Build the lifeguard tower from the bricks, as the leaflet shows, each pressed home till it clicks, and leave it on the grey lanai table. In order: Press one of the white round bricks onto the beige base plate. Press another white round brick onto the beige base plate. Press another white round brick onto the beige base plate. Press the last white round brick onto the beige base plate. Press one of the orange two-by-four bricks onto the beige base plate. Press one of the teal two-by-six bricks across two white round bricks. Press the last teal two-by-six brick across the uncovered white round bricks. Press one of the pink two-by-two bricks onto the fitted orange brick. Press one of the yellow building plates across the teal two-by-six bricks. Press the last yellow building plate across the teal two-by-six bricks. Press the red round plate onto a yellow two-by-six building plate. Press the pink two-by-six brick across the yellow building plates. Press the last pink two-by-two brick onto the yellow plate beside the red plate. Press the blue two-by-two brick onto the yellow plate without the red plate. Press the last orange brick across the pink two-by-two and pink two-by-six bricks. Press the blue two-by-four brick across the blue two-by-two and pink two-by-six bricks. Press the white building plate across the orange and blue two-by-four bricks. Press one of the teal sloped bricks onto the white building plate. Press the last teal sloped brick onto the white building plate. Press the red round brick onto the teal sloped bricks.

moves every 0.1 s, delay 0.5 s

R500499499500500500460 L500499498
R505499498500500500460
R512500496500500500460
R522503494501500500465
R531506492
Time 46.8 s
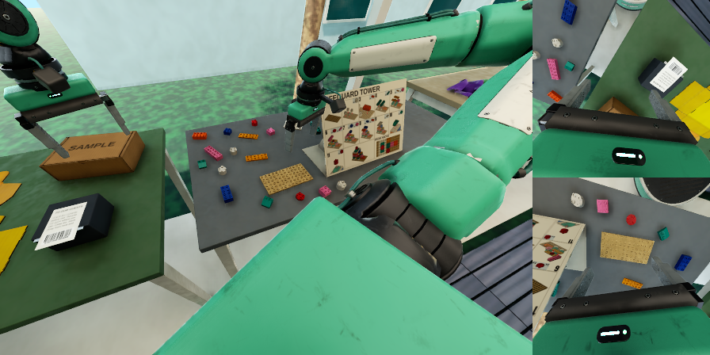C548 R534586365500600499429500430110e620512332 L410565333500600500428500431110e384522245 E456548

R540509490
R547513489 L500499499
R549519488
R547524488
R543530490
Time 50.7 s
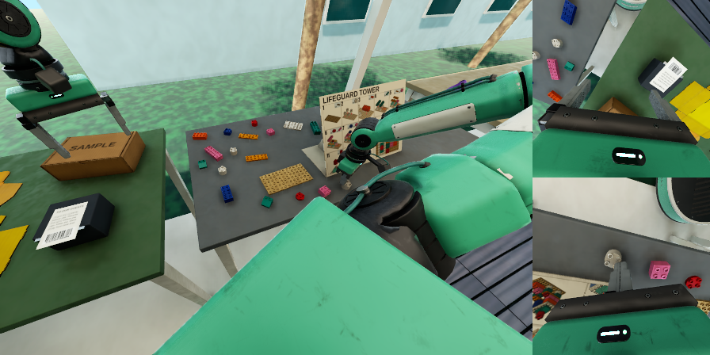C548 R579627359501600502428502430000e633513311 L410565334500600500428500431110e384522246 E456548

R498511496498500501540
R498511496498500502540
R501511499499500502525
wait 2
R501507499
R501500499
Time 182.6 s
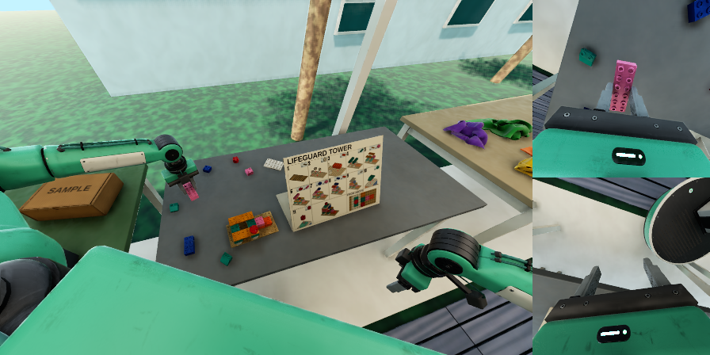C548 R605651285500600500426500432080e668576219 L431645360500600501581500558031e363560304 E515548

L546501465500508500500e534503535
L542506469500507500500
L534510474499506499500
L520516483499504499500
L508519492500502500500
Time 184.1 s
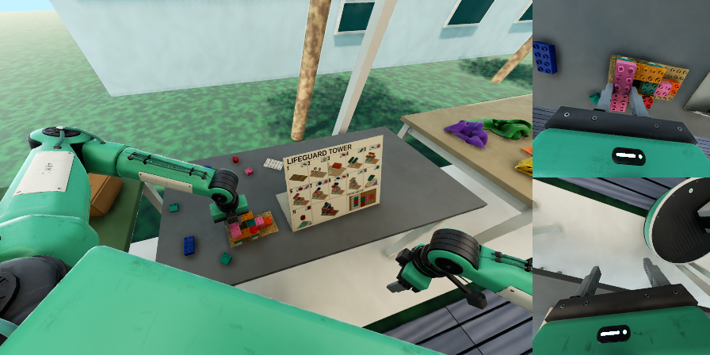C548 R605651284500600500426500432080e667576219 L478649326499600500594501534031e389568331 E515548

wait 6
L500500499
L501501498
L501503498
L500505498
L500505497
L500505497
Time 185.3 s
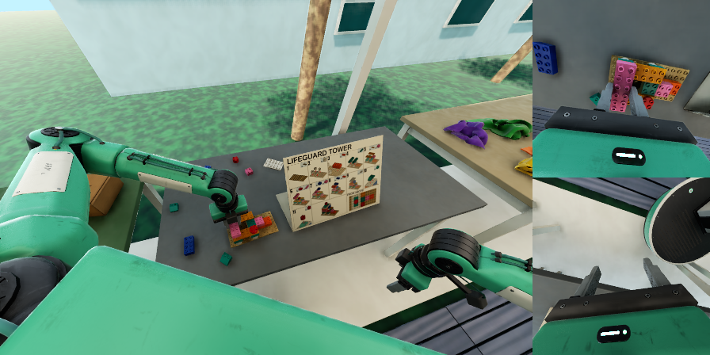C548 R605651284500600500426500432080e667576219 L477649326499600500594501534031e389568331 E515548

L500507498
L500512499500501500500
L500516499
L500516499
L499517499
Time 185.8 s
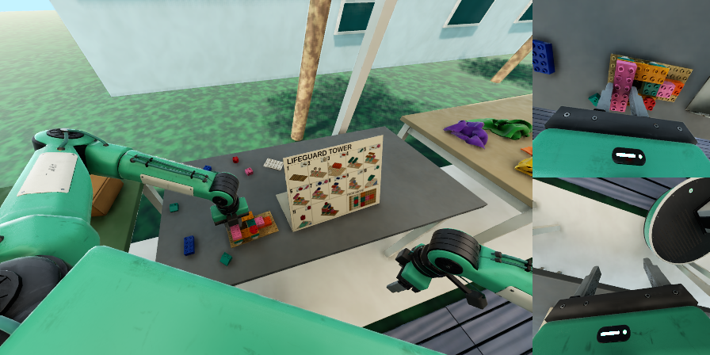C548 R605651284500600500426500432080e667576219 L478652325499600500594501534031e389569331 E515548

hold
hold
hold
L500509499
L500501499499500500518
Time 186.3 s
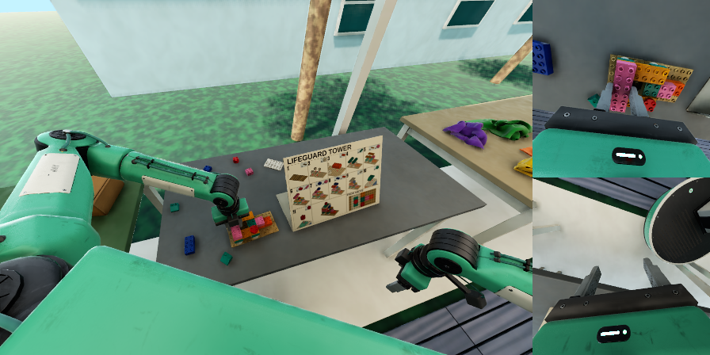C548 R605651285500600500426500432080e667576220 L478653326500600500594500534031e390570332 E515548

L500500499
hold
L499498498
L499497498
L499490499
L500483502e498488501
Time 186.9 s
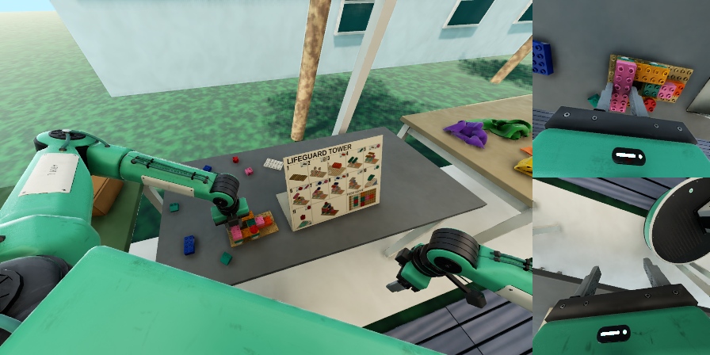C548 R605651285500600500426500432080e667576219 L478652326499600500594500534039e390570332 E515548

L501477512
L502476524500499500500
L503482541500497499500
L504490555500497499500
L505496560500497500500e514494510
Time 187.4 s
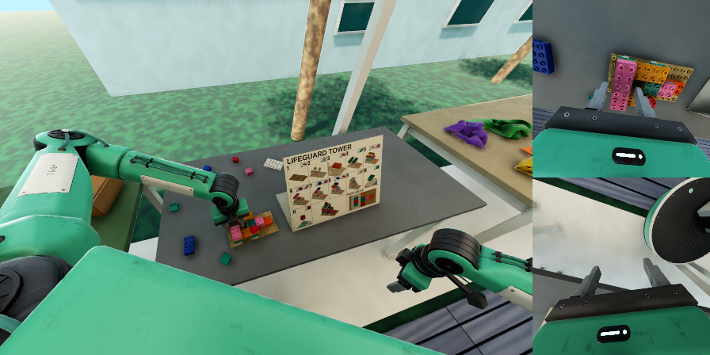C548 R605651284500600500426500432080e667576219 L478651325499600500594501534049e389569331 E515548

L505498560501497500500e516496511
L505501560501497500500e519500512
L505504560501497500500e521501513
L505506560501497499500
L505508560501497499500
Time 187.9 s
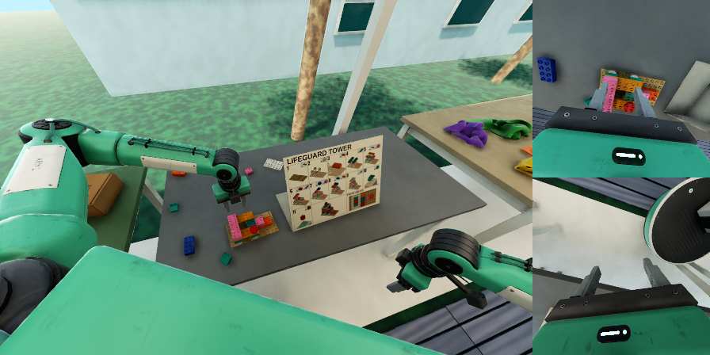C548 R605651284500600500426500432080e667576219 L479642343500600499593500537049e390563332 E515548

L505512559501497500500
L505516556501497500500e538511516
L504520548501497500500
L503523537501497500500
L502523521
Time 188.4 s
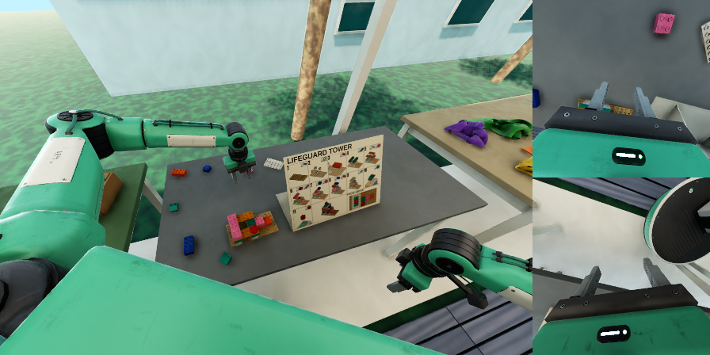C548 R605650284500600500426500432080e667576218 L482642376500600499591500542049e400562339 E515548

L501520508
L500513501
L499506500
L499502499
hold
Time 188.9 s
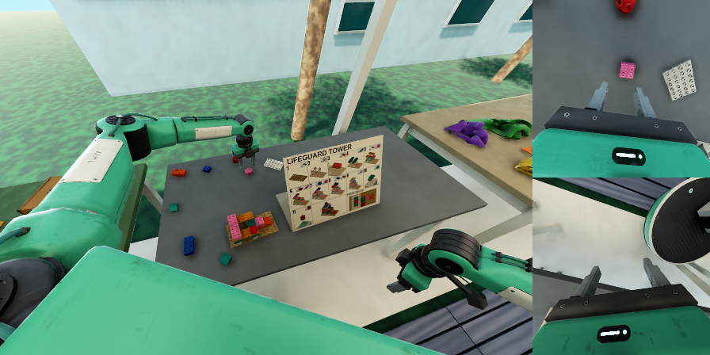C548 R605651284500600500426500432080e667576218 L484651402500600499588500547049e417569345 E515548

hold
hold
L498505501500499500500
L496511503500498500500
L497514502
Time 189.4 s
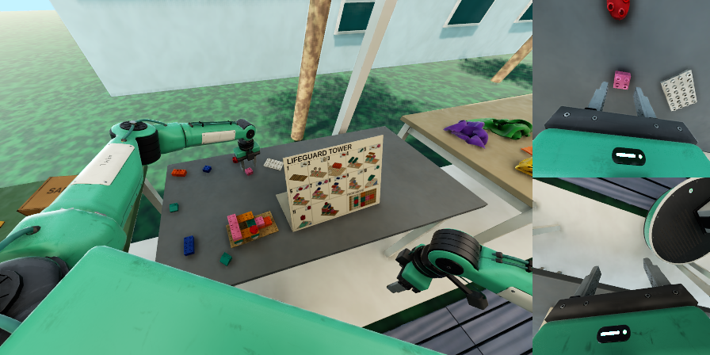C548 R605651284500600500426500432080e667576218 L485659407500600500588500547049e421573346 E515548

L499514500
L500510499
L499505499
hold
L499500499
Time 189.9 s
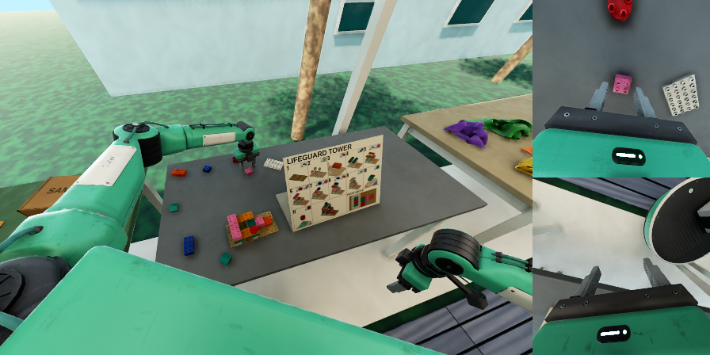C548 R605651284500600500426500432080e667576218 L484662408500600500587500549049e421574346 E515548

L499499499500500500460
L500499499500500500460
L500499499500500500460
L499499499500500500490
L499499499500500500490e503498501
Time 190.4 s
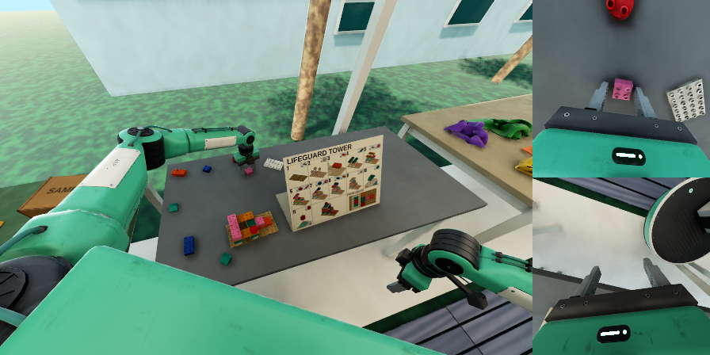C548 R605651284500600500426500432080e667576218 L484666408500600500587500549049e422577345 E515548

L499499499500500500490
hold
hold
hold
hold
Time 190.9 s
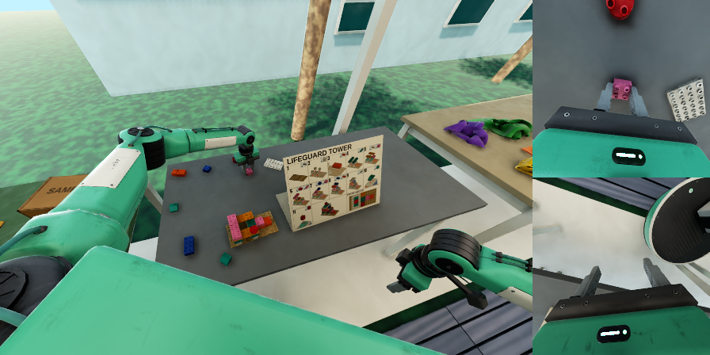C548 R605651284500600500426500432080e667576218 L484666408500600500587500549031e422577345 E515548

L500491499
L500481499
L499471496500497500500
L500465489500494499500
L500465475500488500500e481479497
L501470462500481500500
L501477454499478500500
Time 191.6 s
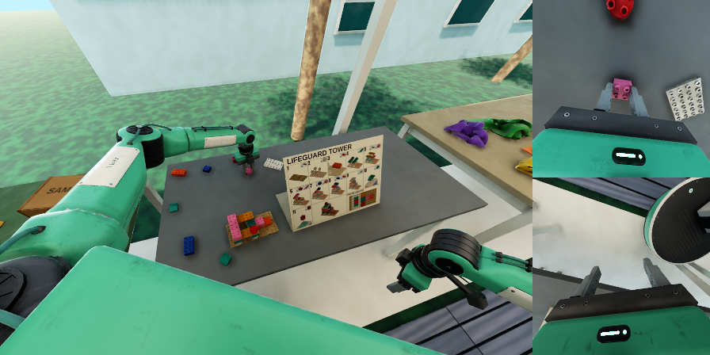C548 R605651284500600500426500432080e667576218 L484665407500600500587500549031e422576346 E515548

L502482451499478500500
L503486450499478500500
L502488449499478500500e484492493
L502490448499477500500
L503492448499477500500
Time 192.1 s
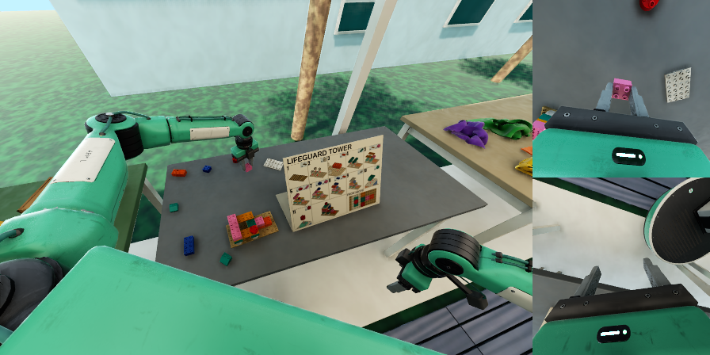C548 R605651284500600500426500432080e667576218 L485647395500600501574499567031e412566344 E515548

L503495448499478500500
L502496448499478500500
L502497448499478500500e495502497
L503499448499477500500e498502499
L503501448499477500500e500506500
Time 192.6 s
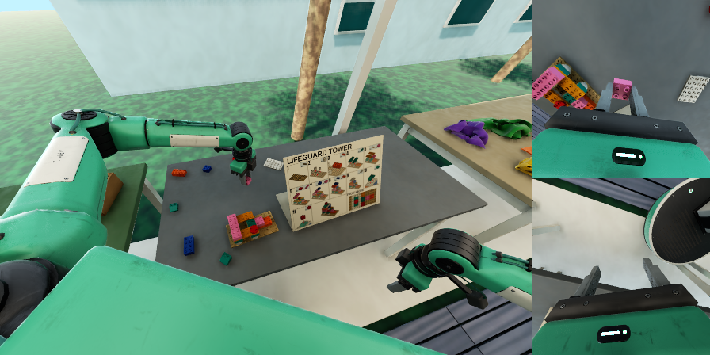C548 R605651284500600500426500432080e667576218 L486640368500600501539499592031e401562339 E515548

L502504449499477500500e503509501
L502507456500478500500
L501510465500481500500
L501514478499488500500
L500518490499495500500
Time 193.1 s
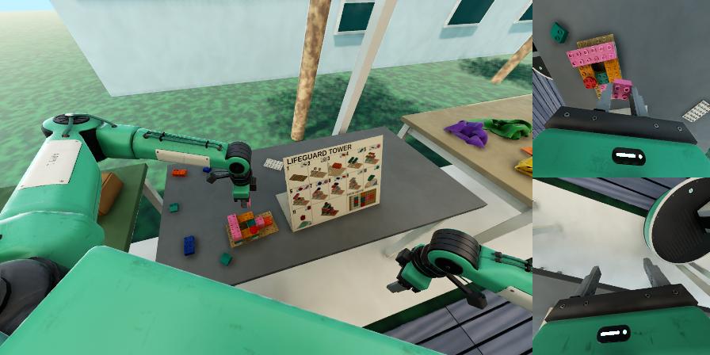C548 R605651284500600500426500432080e667576219 L488639340500600500498500600031e397563337 E515548

L500515497
L500509499
L499505499
hold
hold
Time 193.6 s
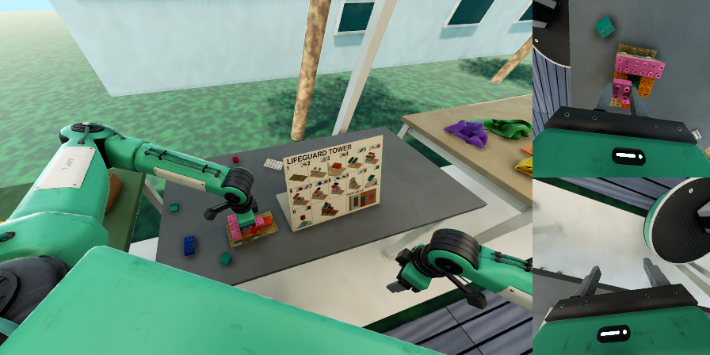C548 R605651284500600500426500432080e667576219 L489644321500600500466500594031e399569338 E515548

hold
hold
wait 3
L497501499
L495503499
L496503499
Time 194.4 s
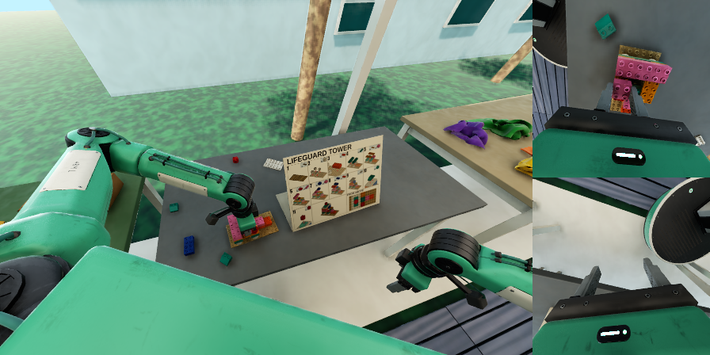C548 R605651284500600500426500432080e667576219 L489648321500600500466501594031e400572337 E515548

L499502499
L500503499
L500505499
L499504499
L499503500
L500504500
L500505499500499500500
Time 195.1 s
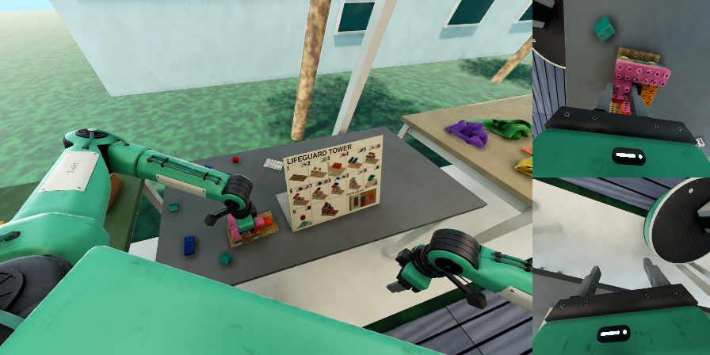C548 R605651284500600500426500432080e667576219 L488649321500600500466501594031e399573337 E515548

L500508499
L499512499
L499515499
L499517499
hold
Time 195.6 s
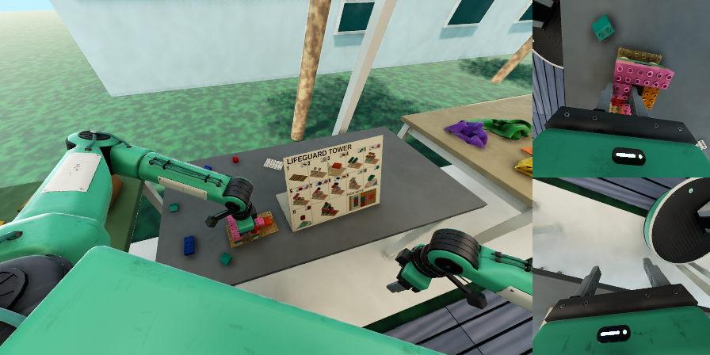C548 R605651284500600500426500432080e667576219 L488652321500600500466501594031e399574337 E515548

hold
L499508499e503500502
L499500499
L499495499
L499491499
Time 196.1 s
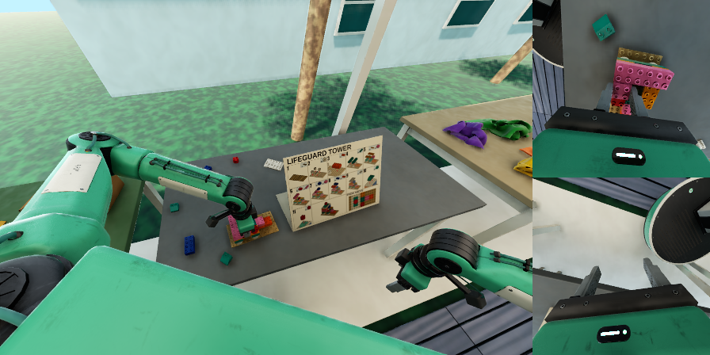C548 R605651285500600500426500432080e667576220 L488652322501600500465501594031e399575338 E515548

L499489498
L500491498
L500496499
hold
L499501499
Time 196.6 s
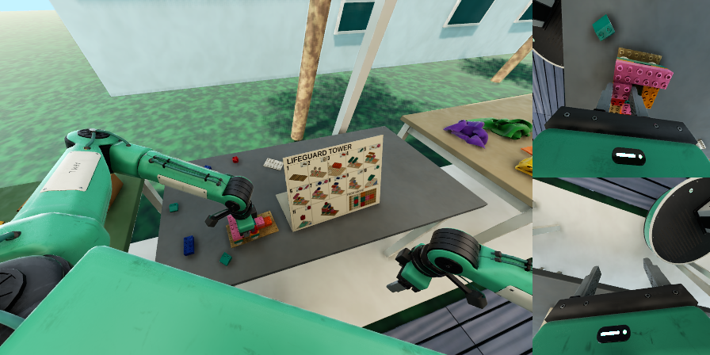C548 R605651284500600499426500432080e667576218 L488651321500600499465501594031e399573337 E515548

hold
hold
hold
hold
hold
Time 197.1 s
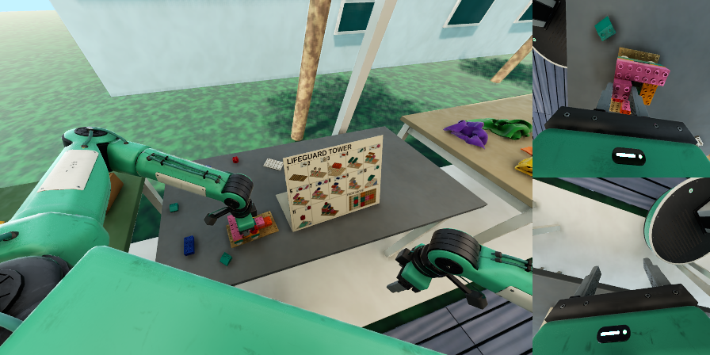C548 R605651284500600500426500432080e667576219 L488648321500600499465501594031e399572337 E515548

hold
L499500500
L499502500501501500500
L499504499
L499506499
L499506499
L500504499
L500504499
L499505500
L499507500
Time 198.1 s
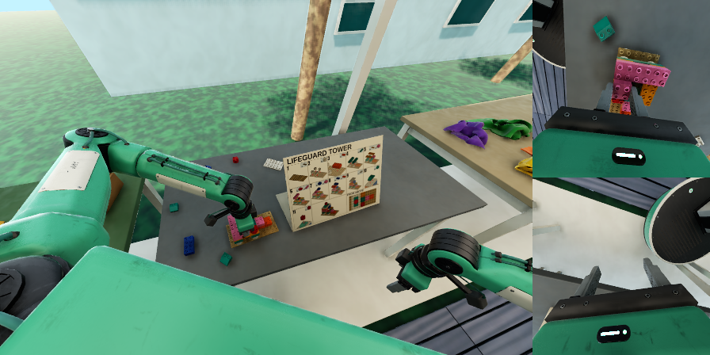C548 R605651284500600500426500432080e667576219 L488649321500600500466500594031e399572337 E515548

L499509500
L499511500
L499511500
L499512500
hold
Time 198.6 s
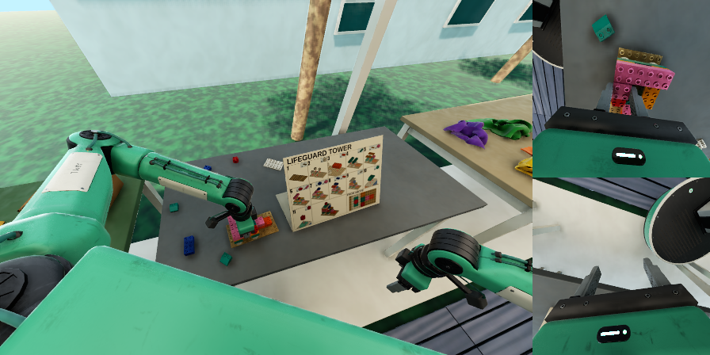C548 R605651284500600500426500432080e667576219 L488652321500600500466500594031e399574337 E515548

hold
L499506500
L499501500499500500518
L499500500
hold
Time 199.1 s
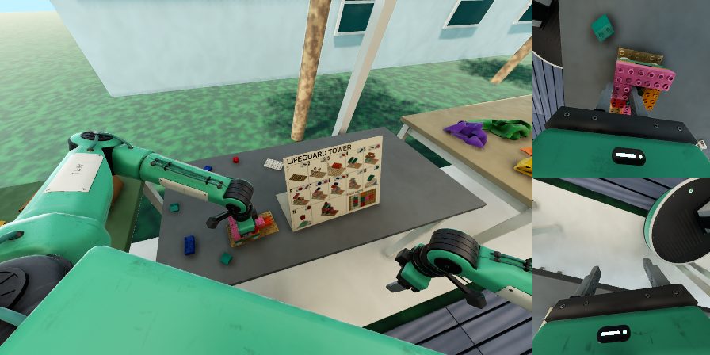C548 R605651285500600500426500432080e667576220 L488653322500600500466500594031e400575338 E515548

L499498498
L499497498
L499490499
L498483501
L493478510500503500500
L485478521500507500500e481480492
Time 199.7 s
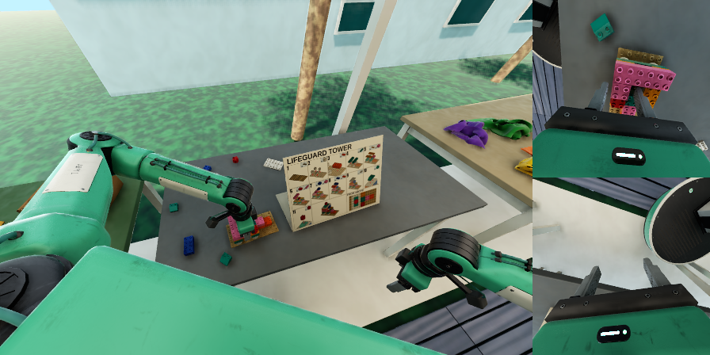C548 R605651284500600499426500432080e667576218 L488653321500600500466501594049e399575337 E515548

L476483535500509500500e473480486
L470490546500511500500e472483483
L468494550500512500500e475488483
L468496550501511500500e480491485
L467499550501511500500e484495487
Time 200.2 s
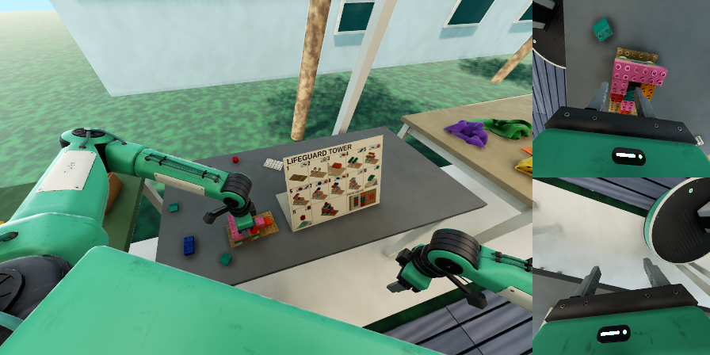C548 R605651284500600500426500432080e667576219 L487647323500600500468500595049e397571336 E515548

L467500551501511500500e488497490
L468501551501511500500e493498494
L468502551501511500500e499498499
L467504550501511500500
L468505550501512500500
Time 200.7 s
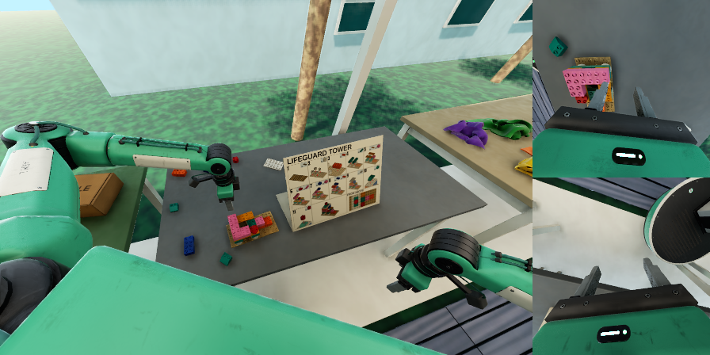C548 R605651284500600500426500432080e667576219 L472641347500600500487501599049e384563327 E515548

L468506550501512500500
L468509550501511500500
L469511549501511500500e515505512
L471514548501511500500e521507517
L475517541501511500500
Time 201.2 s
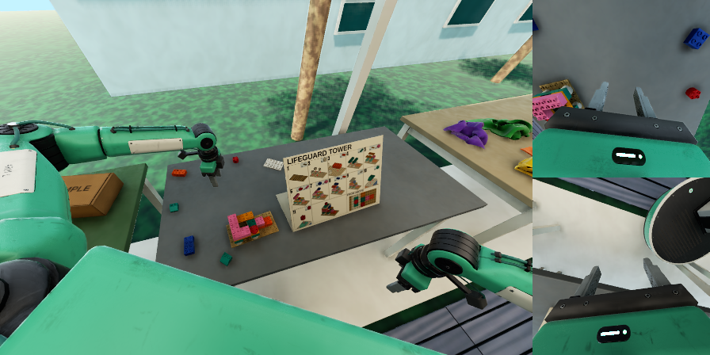C548 R605651284500600500426500432080e667576219 L453643375500600500508500600049e380561324 E515548

L480520532501509501500
L488519519501506501500
L496518507
L500512501
L501506500
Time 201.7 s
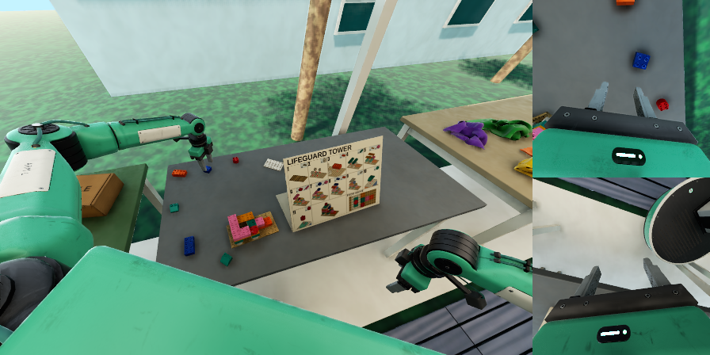C548 R605651284500600500426500432080e668576219 L436649403501600500529500596049e386565329 E515548

L501502499
hold
hold
hold
hold
